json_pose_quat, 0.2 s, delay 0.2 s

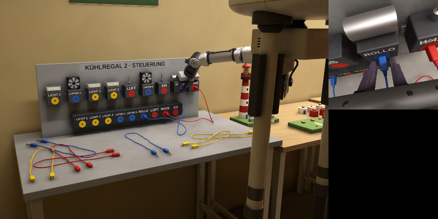R 979 -94 199, 66 0 -75, -1 -100 0, 28. Base. Camera -535 809 508, 86 -45 -24, -46 -89 0
{"arm": {"position": [0.979, -0.094, 0.199], "rotation": [0.000, 0.936, -0.006, 0.352], "gripper": 0.028}, "base": [0.000, 0.000, 0.000]}

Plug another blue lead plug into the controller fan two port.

{"arm": {"position": [0.953, -0.093, 0.222]}}
